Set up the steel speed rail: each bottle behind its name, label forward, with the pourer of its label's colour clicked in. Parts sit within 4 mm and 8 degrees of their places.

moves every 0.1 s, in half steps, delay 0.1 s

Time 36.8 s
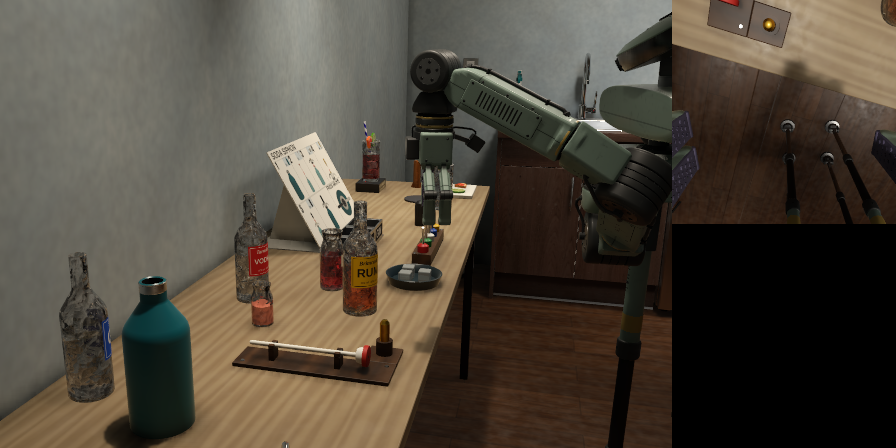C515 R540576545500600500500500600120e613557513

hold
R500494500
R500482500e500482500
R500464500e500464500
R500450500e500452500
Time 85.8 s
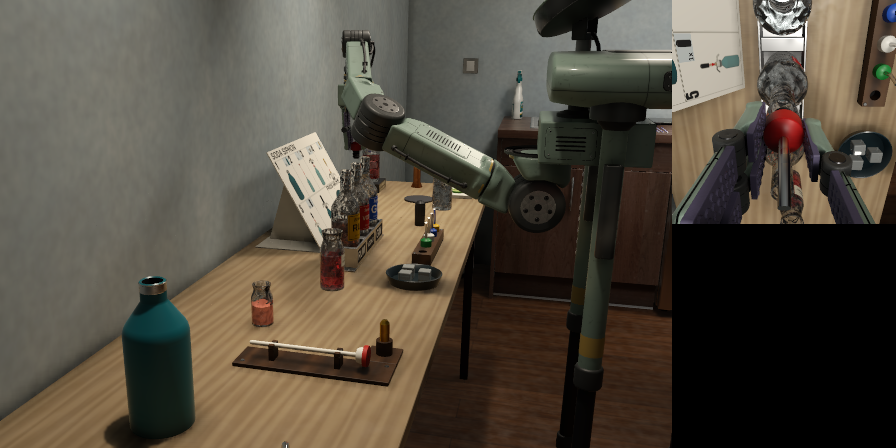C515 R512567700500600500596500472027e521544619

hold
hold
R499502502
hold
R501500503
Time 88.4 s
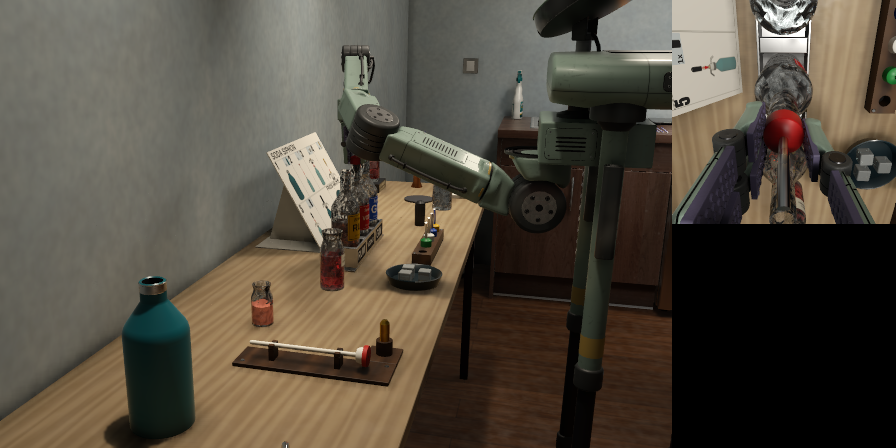C515 R512576700500600500596500472027e518549617

hold
hold
R500498500499500502514
hold
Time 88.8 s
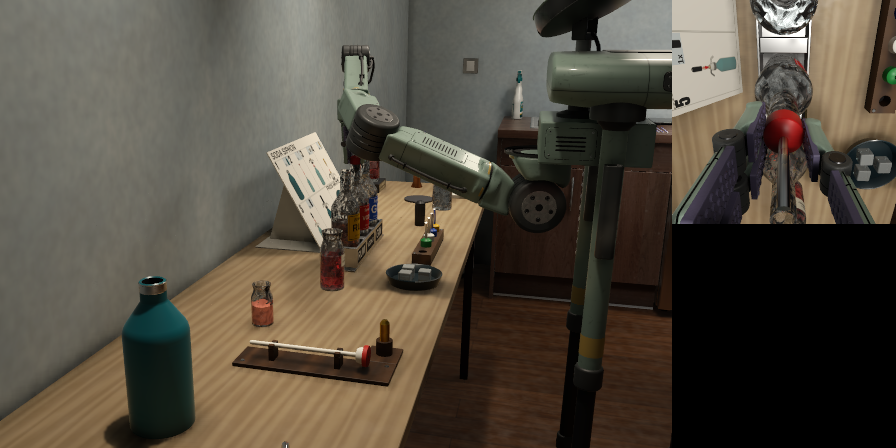C515 R511576700500600500596500472027e518549617

hold
hold
hold
hold
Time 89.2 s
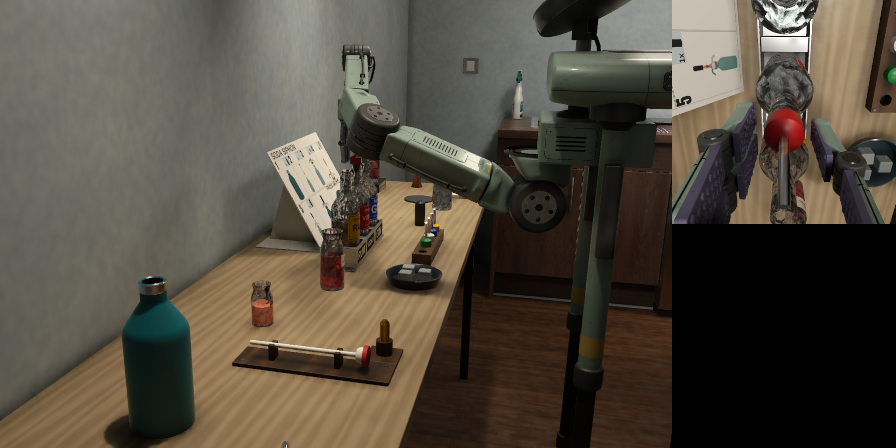C515 R511575700500600500596500472041e518549617

hold
hold
R500474500
R500446500e515470510
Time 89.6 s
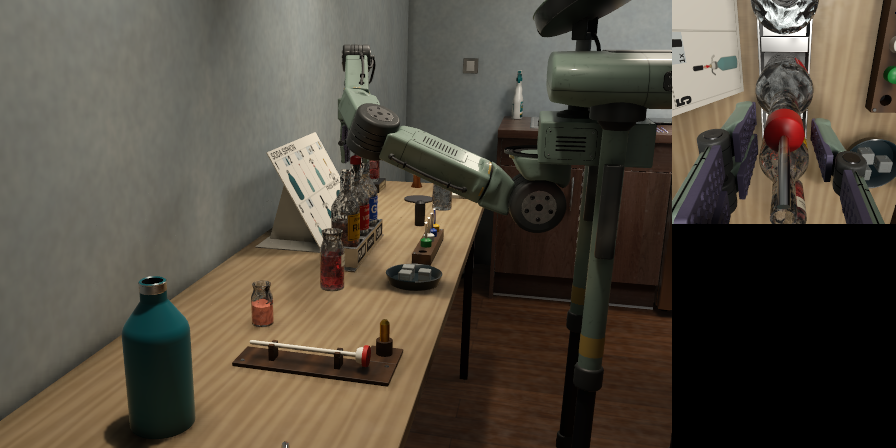C515 R511575700500600500596500472041e518549617

R502416501e527452518
R506406501e537438519
R524422506e537442515
R545452509500500500500e529456510
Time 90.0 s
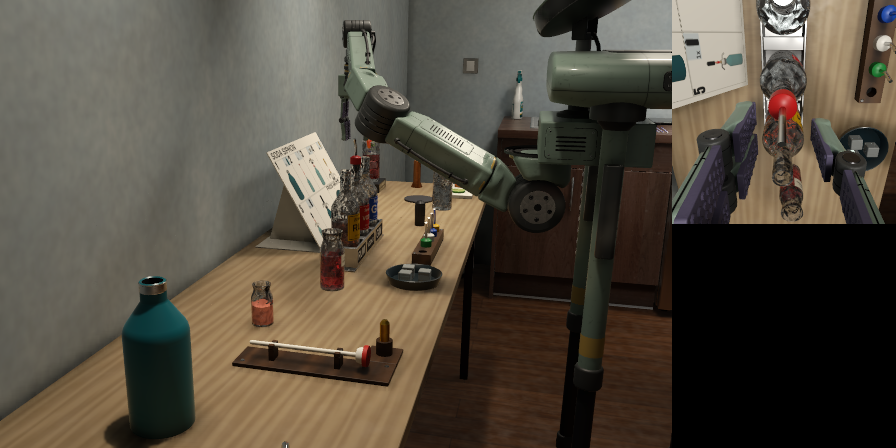C515 R513557700500600500596500472041e525537621

R577490517e515478505
R603520523e506494505
R609554524e494510504
R595580521e487522504
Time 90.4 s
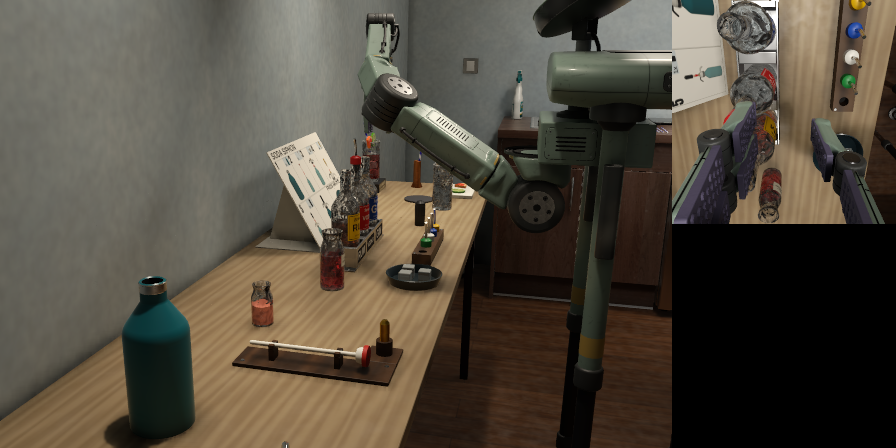C515 R529558704499600500596501472041e527534622

R587602519e481532506
R580608518e483536512
R579610517e485536517
R579612517e488538523
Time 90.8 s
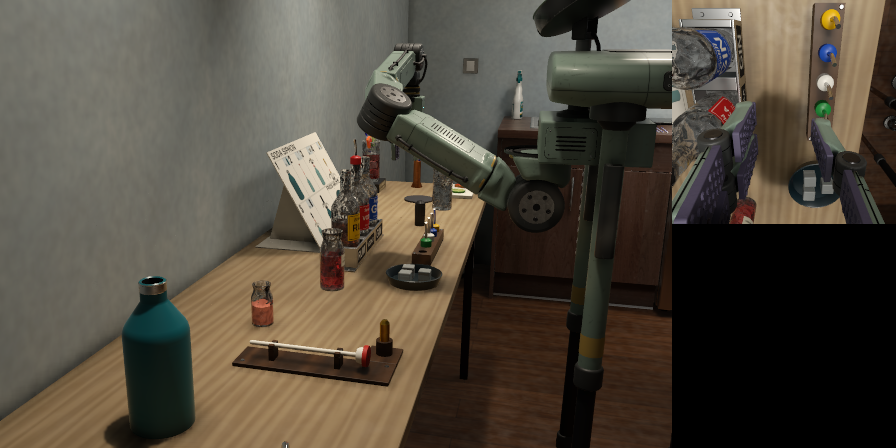C515 R547578708499600500596501472041e524539623

R572610517e492536529
R567610514e492538529
R548590511e494532526
R530566506e495526518
